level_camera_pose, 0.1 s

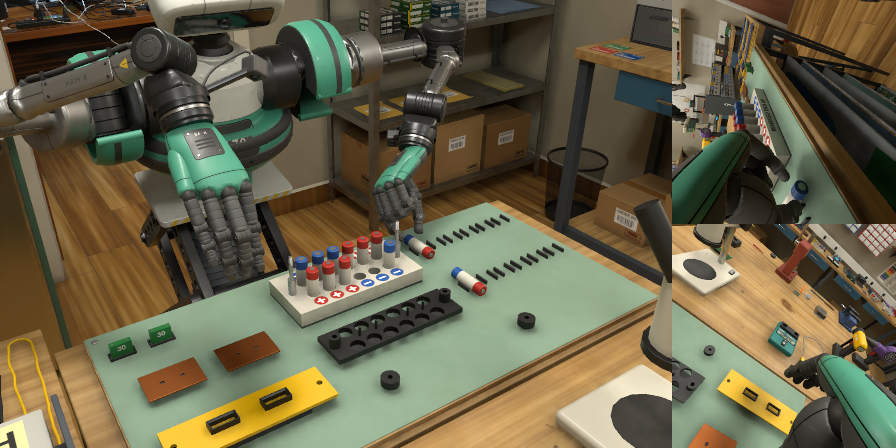R -130 384 657, 0 100 0, 52 0 -86, 96, tips 15 -12 123, 21 106 124, 4 106 125, -13 107 122, -28 104 102. L 109 555 974, 30 83 -47, 85 -1 52, 12, tips 15 -28 124, 15 -66 126, 6 -43 74, -10 -41 66, -21 -39 59. Base. Camera 1475, -1 49 87, 100 3 0
R467596414500600500552500414096t500500500i500500500m500500500r500500500l500500500 L527639493530583453585499552012t500500500i500500500m500500500r500500500l500500500 B500500500

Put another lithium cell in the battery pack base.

L527640493530583453585499553012
